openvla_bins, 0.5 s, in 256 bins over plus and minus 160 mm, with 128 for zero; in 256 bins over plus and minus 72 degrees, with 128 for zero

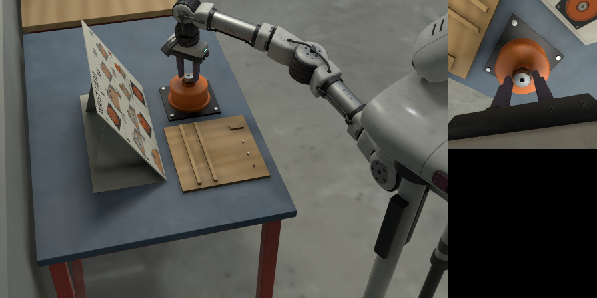R -105 -218 1855, -2 73 69, -89 -32 32, 38. Base. Camera 1208, 2 -73 -68

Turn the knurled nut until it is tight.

128 128 128 130 52 57 88 128 128 128
